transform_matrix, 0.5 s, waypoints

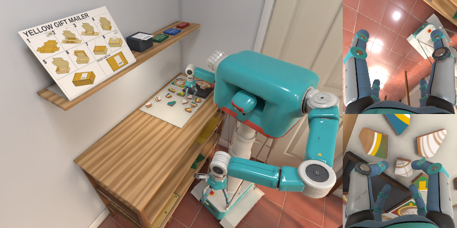R -54 -557 887, -6 -3 -100, 20 -98 2, 57, tips 0 -35 123, 36 0 123, 0 35 123, -35 0 123. L 462 139 952, 0 0 -100, 0 -100 0, 126, tips 0 73 123, 73 0 123, 0 -73 123, -73 0 123. Base. Camera 851 364 1797, -45 -60 -66, -77 63 -5
right matrix: 0.979 0.198 -0.058 -0.054 0.196 -0.980 -0.029 -0.557 -0.063 0.017 -0.998 0.887; gripper: 0.057; thumb: 0.000 -0.035 0.123; index: 0.036 0.000 0.123; middle: 0.000 0.035 0.123; ring: -0.035 0.000 0.123
left matrix: 1.000 0.000 -0.001 0.462 0.000 -1.000 0.000 0.139 -0.001 0.000 -1.000 0.952; gripper: 0.126; thumb: 0.000 0.073 0.123; index: 0.073 0.000 0.123; middle: 0.000 -0.073 0.123; ring: -0.073 0.000 0.123
base: 0.000 0.000 0.000

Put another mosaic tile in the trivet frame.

right matrix: 0.864 -0.504 -0.008 0.008 -0.504 -0.864 -0.003 -0.549 -0.006 0.007 -1.000 0.867; middle: 0.000 0.036 0.123
